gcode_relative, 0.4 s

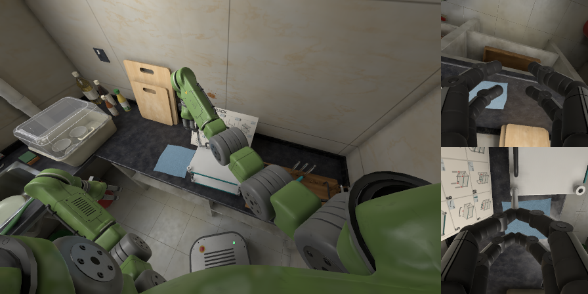R 636 43 319, 0 0 -100, -90 44 0, 0, tips 18 -4 146, 18 8 147, -18 5 146, -18 -4 146. L 391 436 215, 22 -6 -97, 26 97 0, 32, tips 18 24 147, 18 -24 147, -18 -23 147, -18 24 146. Base. Camera 101 -10 872, 57 -9 -81, -16 -99 0

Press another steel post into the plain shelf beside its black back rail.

T1 G91 G1 X-0.1 Y-0.2 Z-2.1 A-0.2 B-0.1 C0.0 S0.0
T1 M100 (thumb) 0.0 0.9 -0.3
T1 M100 (index) 0.0 -0.5 -1.5
T1 M100 (middle) 0.0 -0.6 -0.9
T1 M100 (ring) 0.0 0.6 -1.4
T2 G91 G1 X0.0 Y0.0 Z0.0 A0.0 B0.0 C0.0 S32.0
